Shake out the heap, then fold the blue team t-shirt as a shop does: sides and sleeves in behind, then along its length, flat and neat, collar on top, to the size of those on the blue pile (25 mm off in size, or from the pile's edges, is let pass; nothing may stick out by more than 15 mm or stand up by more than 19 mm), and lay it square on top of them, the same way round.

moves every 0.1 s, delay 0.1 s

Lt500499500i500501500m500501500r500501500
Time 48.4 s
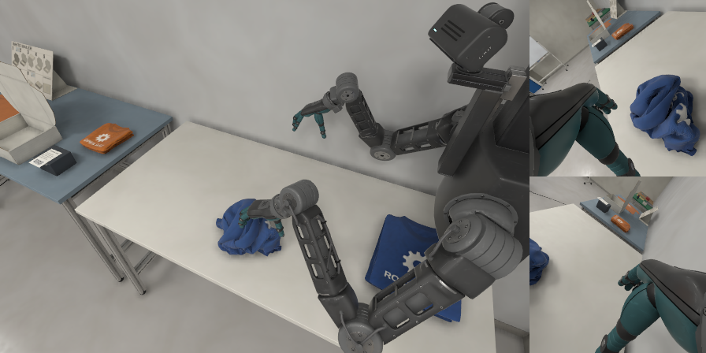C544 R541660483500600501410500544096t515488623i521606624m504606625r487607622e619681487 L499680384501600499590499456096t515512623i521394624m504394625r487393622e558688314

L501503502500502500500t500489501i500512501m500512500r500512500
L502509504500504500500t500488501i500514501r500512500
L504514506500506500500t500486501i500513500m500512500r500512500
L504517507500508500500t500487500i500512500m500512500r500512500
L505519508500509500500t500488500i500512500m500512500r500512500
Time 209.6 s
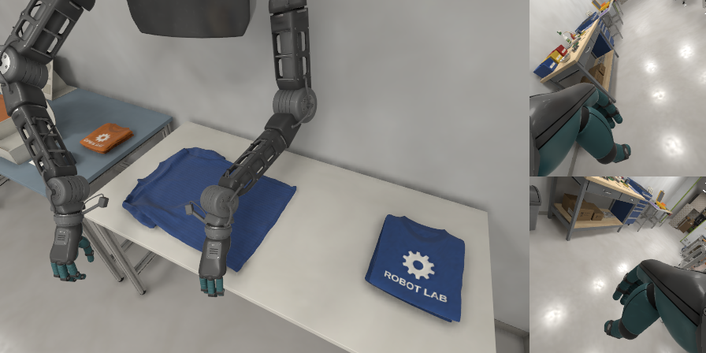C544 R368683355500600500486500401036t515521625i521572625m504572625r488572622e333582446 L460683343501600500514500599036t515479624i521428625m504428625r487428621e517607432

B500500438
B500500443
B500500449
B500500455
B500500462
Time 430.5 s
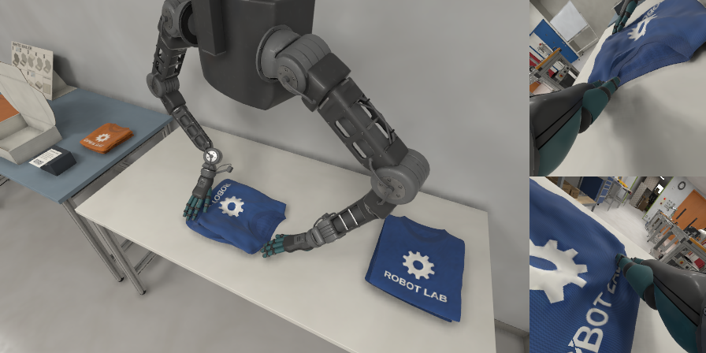C544 R434740455496600491457490410030t555604574i527644597m505653601r483644598e396633526 L526741399493600500600507493030t556396574i526356596m505346602r482355598e576611369

L499492500
L499492500
Ri500499501 L499492501
Rm501498503 L497493503
L495493504
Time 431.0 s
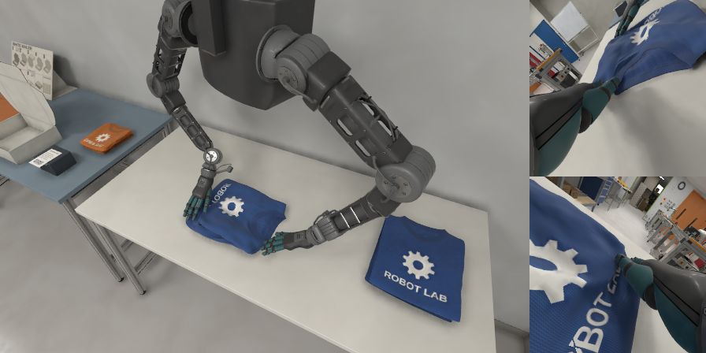C544 R434740455496600491457490410030t555604574i527644597m504654602r483644598e396633526 L525737399493600500600507493030t556396574i526356596m505346602r482355598e577609368

L493495503
R500501500m500498503 L493497503
Ri500498501m500497503 L493500504
L494503505
L494507504
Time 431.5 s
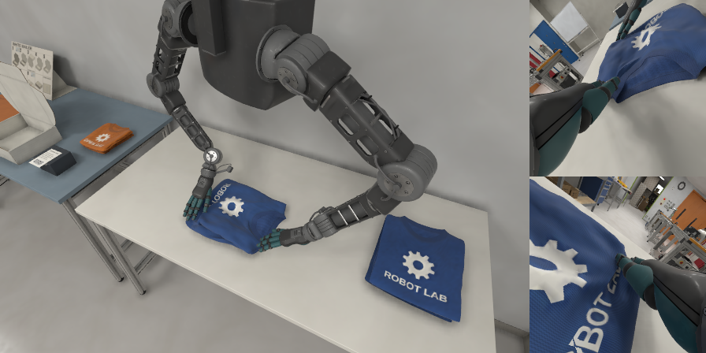C544 R434740455496600491457490410029t555604574i527643597m504653603r483644598e396633526 L521735401493600500600507493030t556396574i526356596m505346602r482355598e577609369

Rm500497503 L496510502
Ri500499501m500497502 L498511501
Ri500499502m500498501 L499511501
Rm500498500 L500512500
Ri500500501 L501511500
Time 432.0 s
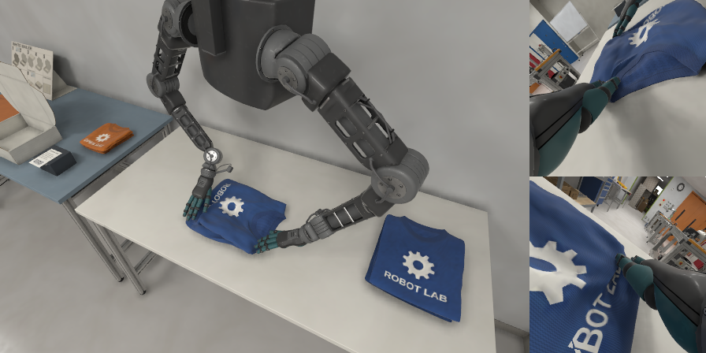C544 R434739455495599491457490410028t555604574i527642597m504651605r483644598e396633526 L520740402493600500599507493030t556396574i526356596m505346602r482355598e576613371

Rm501501496 L500507500
Lm499502502
L500502500m499503504
Li501501501m499504504
Ri500499501 Lm499504505
